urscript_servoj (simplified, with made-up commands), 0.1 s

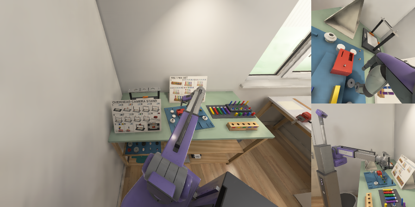R joints 78 84 277 36 -94 -106, 302 -672 901, 0 0 -100, 89 46 0, 22, tips 15 19 122, 15 76 123, 6 36 87, -9 31 78, -19 32 70. Torso joints 683. Base. Head -49 44. Camera 9 107 1668, 48 -54 -69, -75 -66 0
servoj([1.3570, 1.4637, 0.277, 0.6251, -1.6396, -1.8462])
rq_move(195)
set_thumb([0.015, 0.019, 0.122])
set_index([0.015, 0.076, 0.123])
set_middle([0.006, 0.036, 0.087])
set_ring([-0.009, 0.031, 0.078])
set_little([-0.019, 0.032, 0.070])
set_torso([0.683])
set_base([0.000, 0.000, 0.0000])
set_head([-0.8472, 0.7594])

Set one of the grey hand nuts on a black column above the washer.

servoj([1.3606, 1.4542, 0.292, 0.6005, -1.7045, -1.9538])
rq_move(194)
set_middle([0.006, 0.037, 0.088])
set_ring([-0.009, 0.031, 0.077])
set_little([-0.018, 0.033, 0.070])
